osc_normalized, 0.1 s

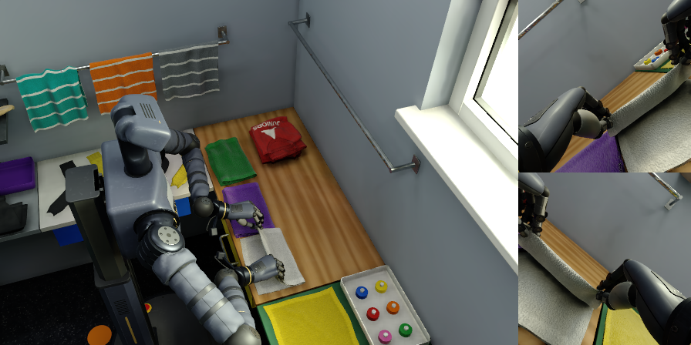R 417 -156 890, 50 13 -86, 83 22 51, 0, tips 17 39 125, 22 53 127, 4 50 127, -12 47 121, -27 49 110. L 410 43 891, 51 -8 -85, -84 14 -52, 0, tips 16 -39 124, 22 -54 127, 4 -50 125, -12 -47 122, -28 -49 110. Base. Camera 119 -1082 2397, 18 67 -73, 97 -26 -1

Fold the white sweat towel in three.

[-0.051, 0.000, -0.048, 0.011, -0.043, 0.004, 1.00, 0.000, 0.000, 0.000, 0.000, 0.000, 0.000, 0.000, 0.000, 0.000, 0.000, 0.000, 0.000, 0.000, 0.000, 0.000, -0.055, 0.001, -0.048, -0.005, -0.048, -0.006, 1.00, 0.000, 0.000, 0.000, 0.000, 0.000, 0.000, 0.000, 0.000, 0.000, 0.000, 0.000, 0.000, 0.000, 0.000, 0.000, 0.000, 0.000, 0.000]
